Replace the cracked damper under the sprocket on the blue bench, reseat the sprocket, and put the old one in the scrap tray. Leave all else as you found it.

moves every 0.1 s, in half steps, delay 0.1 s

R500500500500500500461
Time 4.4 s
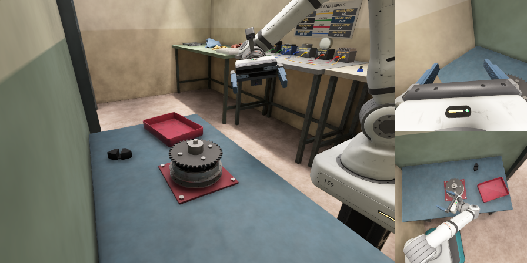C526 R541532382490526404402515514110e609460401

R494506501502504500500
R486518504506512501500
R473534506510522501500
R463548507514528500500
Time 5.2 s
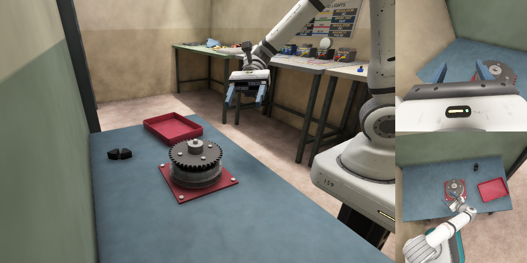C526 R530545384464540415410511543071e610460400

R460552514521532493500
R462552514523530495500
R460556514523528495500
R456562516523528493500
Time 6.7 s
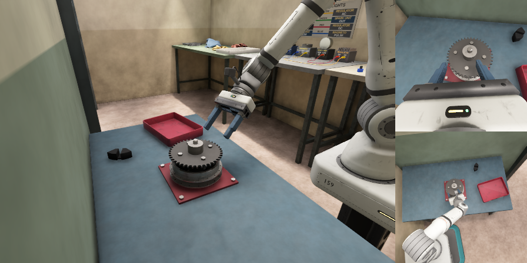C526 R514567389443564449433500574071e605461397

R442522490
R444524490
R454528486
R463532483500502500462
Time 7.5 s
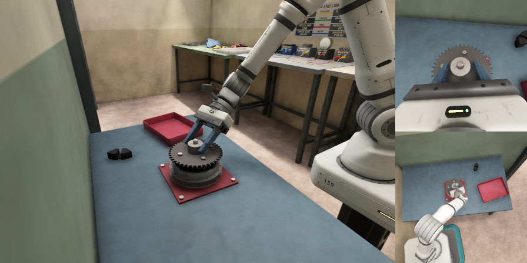C526 R497578384442564450434500575050e587468399

R500500500
hold
hold
R500480502
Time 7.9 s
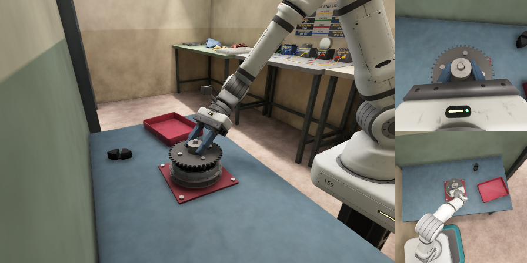C526 R496578383442564449434500575044e587468399

R500458502
R500426500
R500408500
R502396502
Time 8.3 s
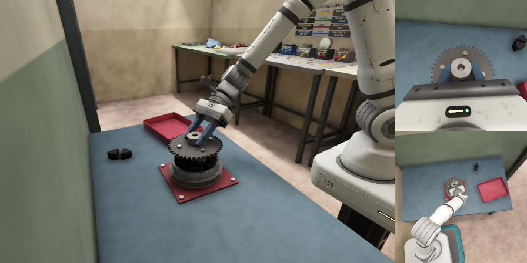C526 R496567383443565450434500575044e595464397

R504402497
R516436471498494502500
R528476441498486502500
R537518422500480500500
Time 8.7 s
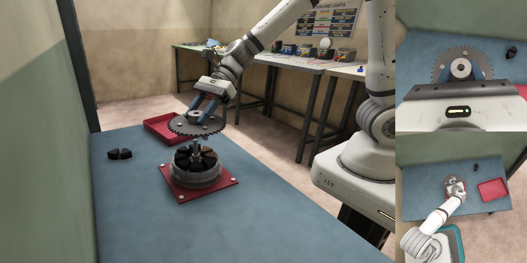C526 R499554379444564448432500573044e604461394

R543540417500480500500
R544554415500478500500
R546556413500478500500
R546556415500476500500
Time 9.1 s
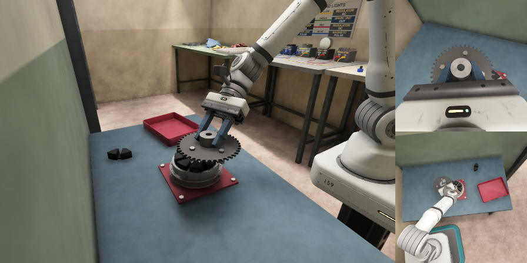C526 R508565359453564439421500561044e601461389

R547556417500476500500
R543556421500478500500
R538556428500482500500
R529554449500488500500
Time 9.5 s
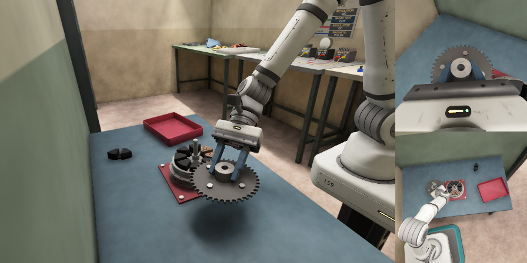C526 R516576344462564434413499549044e596464386

R518552473500492500500
R511550490
R506550497
R502544500
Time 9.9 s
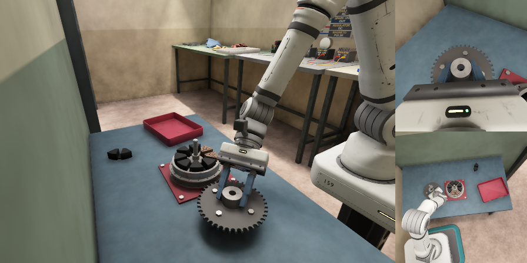C526 R519588338465565432411499545044e586468383

R502536500
R502518502
hold
R502506502
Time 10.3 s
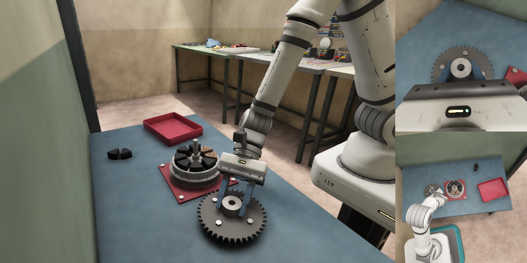C526 R519593338465564431411500545044e579472382

hold
R500496502500500500500
hold
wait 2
R500500500500500500515
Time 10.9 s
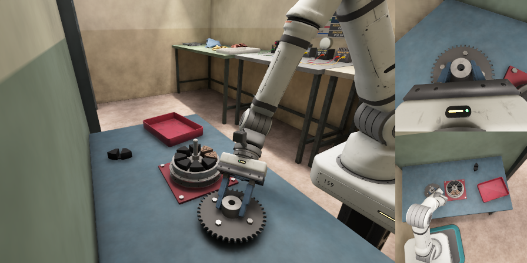C526 R519593338465564431411500545044e579472382

hold
hold
hold
hold
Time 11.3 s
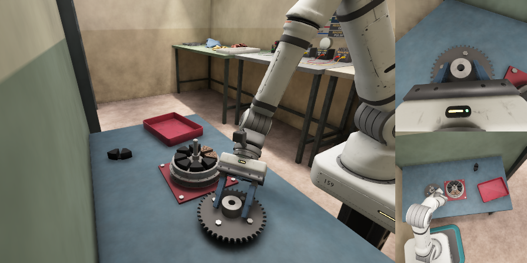C526 R519593338465564431411499545059e579472382

R505486509
R511468521
R515456536500496500500
R515452546500488500484
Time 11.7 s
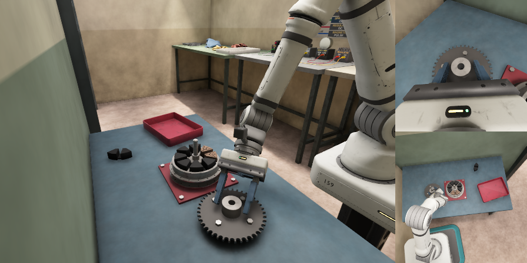C526 R520590340465564431411499545059e582470384

R509460561500478498500
R503468576500468500500
R495478579500462500500
R492482574500460500500
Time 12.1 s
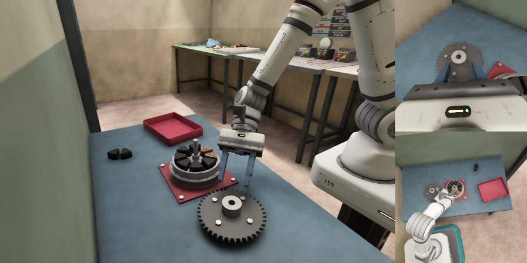C526 R522581355478564426404499528043e587468393

R488484570500460498500
R484484571500460498500
R482484569500460500500
R481484565500460500500
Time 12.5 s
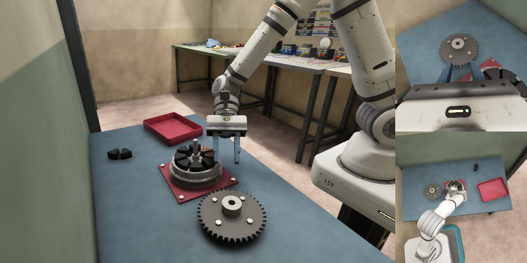C526 R519577370501564423400500499043e579473401

R475482568500460500500
R468482573500462500500
R465484568500462500500
R466490557500464500500
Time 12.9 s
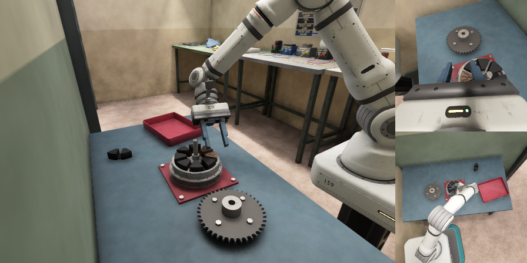C526 R514574383520564426403500474043e572479406

R471504540500474500500
R479516525500486500500
R490516512
hold
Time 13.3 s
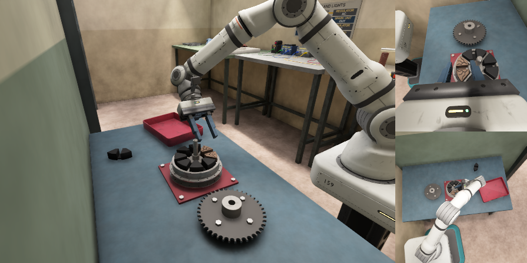C526 R508575393534564431410500456043e563488410

hold
hold
R500500500
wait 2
R505514491
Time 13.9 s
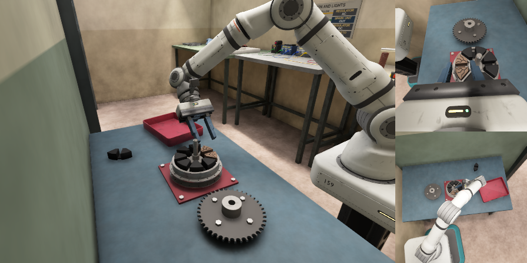C526 R508576393534564431410500456043e563488410

R510530482
R511534480
R510530484
R508524487
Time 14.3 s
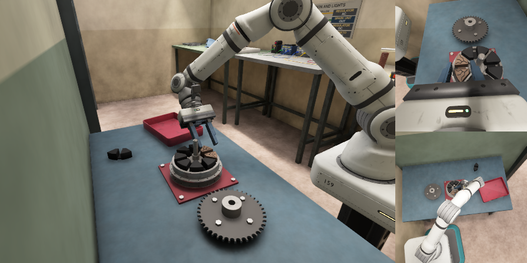C526 R510581390534564431410500456043e562489409

R507522489
R503512493
R502504498
hold
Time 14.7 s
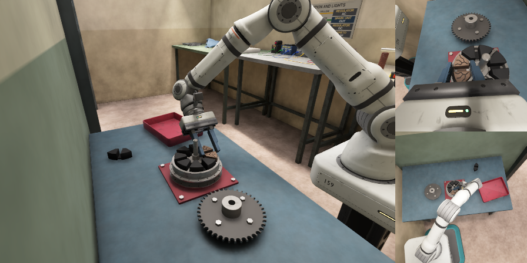C526 R511585388534564431410500456043e561490408

R500500500500500500481
hold
hold
hold
hold
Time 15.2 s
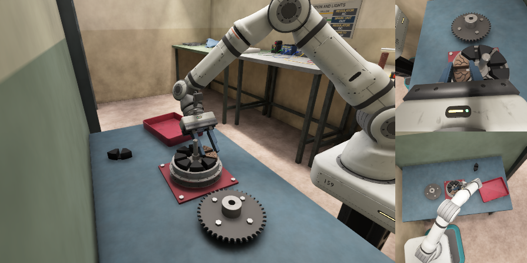C526 R511585388534564431410500456038e561490408

hold
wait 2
R500476500
R500450500
R498428502
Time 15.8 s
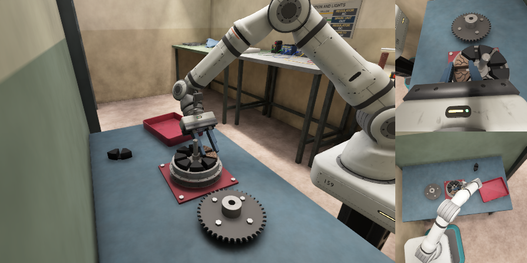C526 R511584388534564431410500456035e561489408

R495424509500502500500
R485446524500510500500
R473468540498520500500
R458492562498530500500
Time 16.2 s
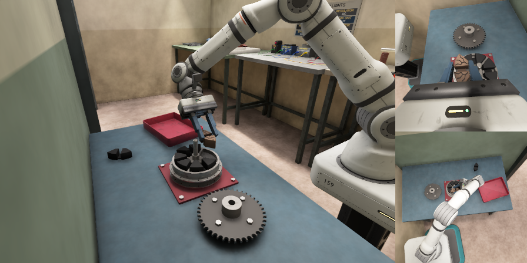C526 R509570391530565430408500460035e567484409

R449510580500536500500
R447520584500536500500
R449520580500536500500
R450520576500538500500
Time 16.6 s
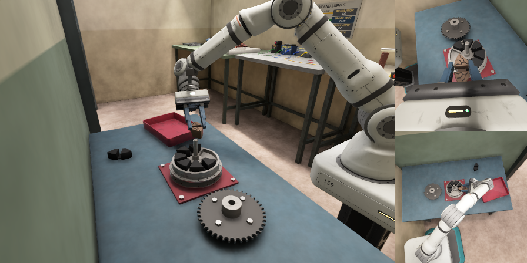C526 R498571407512564424401500484035e565490419

R450518576500540500500
R450518578500540502500
R451520580502538502500
R451518580502538500500
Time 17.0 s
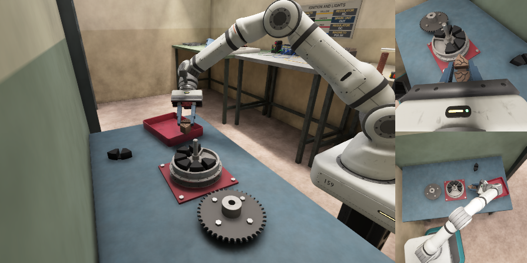C526 R487575424490564424401500512035e564496428

R450516578500540500500
R451518580500538500500
R450520586500536500500
R448524586500536500500
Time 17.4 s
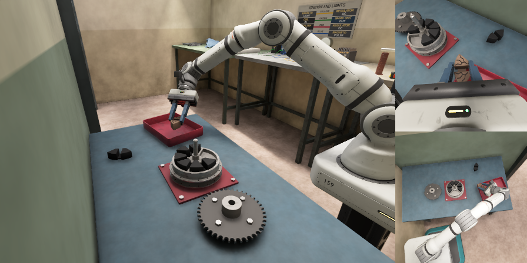C526 R477579441471564429408500539035e563503436

R451524582502536502500
R464528560502530502500
R477532540500520500500
R485542522500510500500
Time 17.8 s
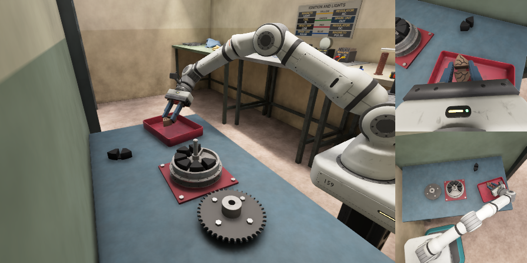C526 R468585456455564438419500559035e562510441

R492550513
R497548505
R500540502
R500524500
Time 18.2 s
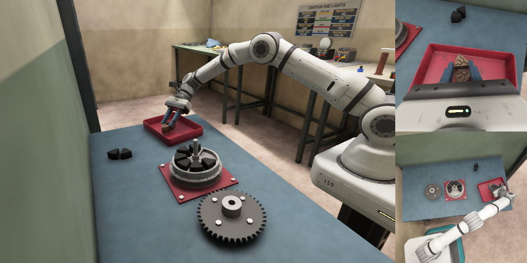C526 R466593458453564439421500561035e560515443

hold
hold
R500500500500500500500
hold
hold
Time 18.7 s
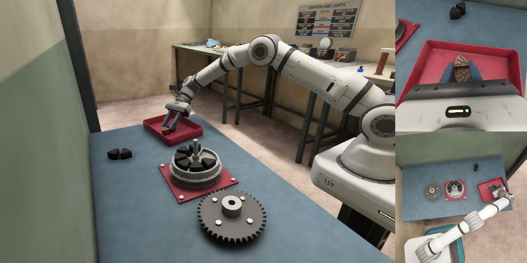C526 R466596458453564439421500561035e560517444

hold
R500500500500500500510
hold
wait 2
R502492502
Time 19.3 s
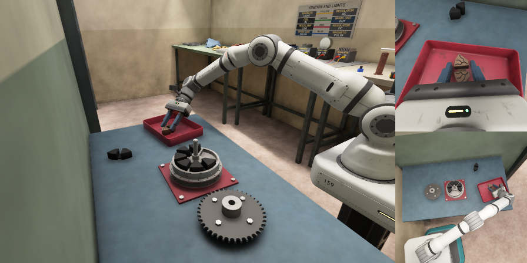C526 R466596458453564439421500561045e560517444

R505472505
R505454503500502500500
R495450493500508500500
R478460471502518500500
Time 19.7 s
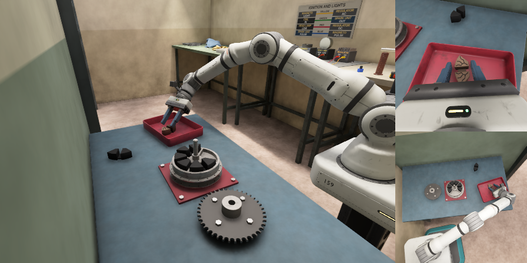C526 R467591459453564439421500561045e561514443

R457476439502528500500
R444488421500534500500
R442496421500536500500
R445498429500538500508
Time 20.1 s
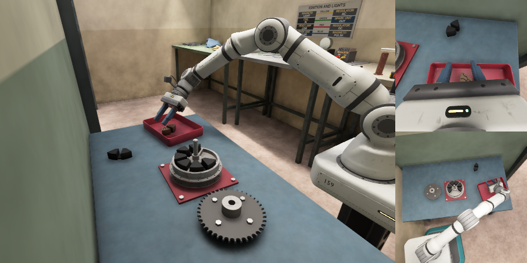C526 R459585448443564449433500575045e562503434

R447496429500540500500
R445494429500540500500
R448494431500538500500
R450496430502538500500
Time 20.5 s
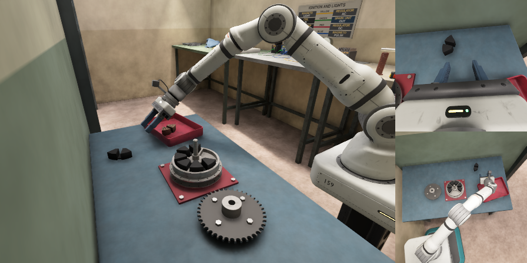C526 R448584433431564467457500590053e560496420

R447496425502536500500
R447496427500532500500
R458496443500526502500
R475496465500516502500
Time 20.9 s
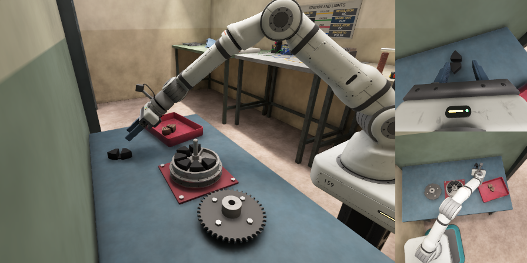C526 R435583416425564487484500599053e555495405

R490496485500508500500
R495498497500502500500
hold
hold
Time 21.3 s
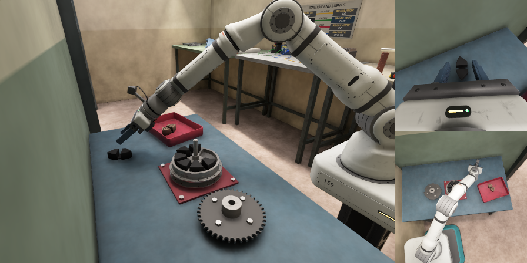C526 R433583413424564492489500599053e555495403

hold
hold
hold
R496516499
R490532497500502500500
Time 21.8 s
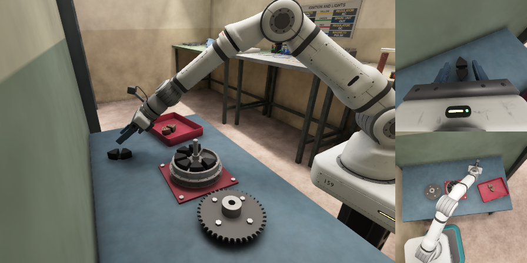C526 R433583413424564492489500599053e555495403

R486542498
R486538498500500500494
R486532498500500500500
R486528498
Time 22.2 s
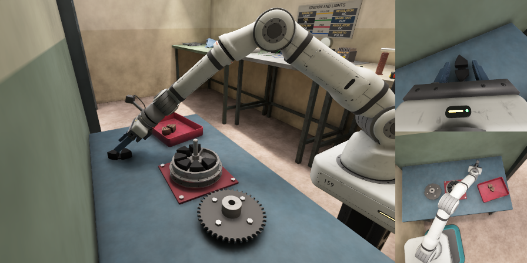C526 R430592412424564492490500599053e550502403

R488526498
R490520499
R494512499
hold
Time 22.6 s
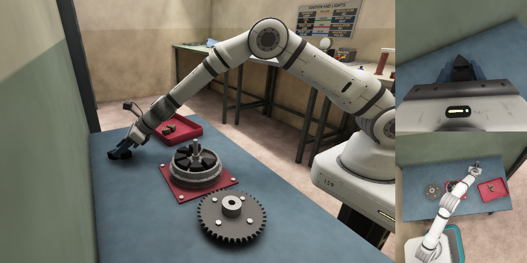C526 R428596412424564492490500600047e548505403

hold
R500498500500500500476
hold
hold
